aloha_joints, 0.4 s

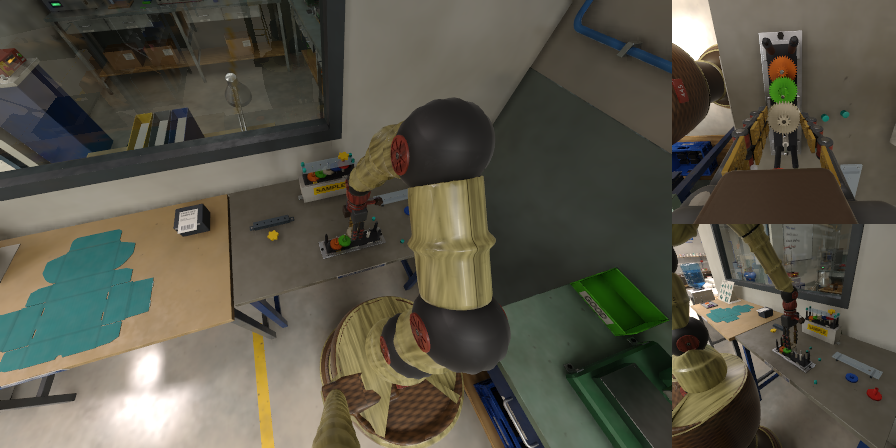R joints 6 2 38 108 0 33 -94, 469 -45 108, -1 0 -100, 100 -3 -1, 51. Torso joints 273. Base. Camera 43 170 891, 51 -17 -84, -31 -95 0
[0.101, 0.027, 0.668, 1.879, -0.007, 0.570, -1.636, 0.39, 0.273, 0.000, 0.000, 0.000]

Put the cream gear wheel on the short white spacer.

[0.102, 0.046, 0.683, 1.871, -0.007, 0.543, -1.637, 0.32, 0.273, 0.000, 0.000, 0.000]
